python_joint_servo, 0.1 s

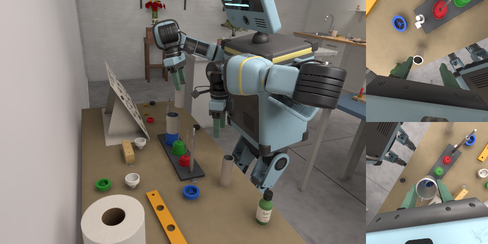R joints 117 22 -83 98 -59 92 -60, 375 -24 1189, -22 19 -96, 66 75 0, 48. L joints 132 52 -109 132 110 -87 35, 309 222 1101, -8 7 -99, -65 -76 0, 68. Torso joints 498. Base. Camera 706 910 1513, -31 -84 -45, -94 33 4
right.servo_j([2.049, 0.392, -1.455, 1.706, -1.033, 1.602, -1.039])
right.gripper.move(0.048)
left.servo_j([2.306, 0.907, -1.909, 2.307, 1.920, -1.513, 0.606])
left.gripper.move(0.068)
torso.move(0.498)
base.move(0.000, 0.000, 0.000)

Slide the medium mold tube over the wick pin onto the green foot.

right.servo_j([2.077, 0.280, -1.463, 1.580, -1.042, 1.575, -0.955])
right.gripper.move(0.043)
left.servo_j([2.300, 1.038, -1.959, 2.352, 1.874, -1.545, 0.660])
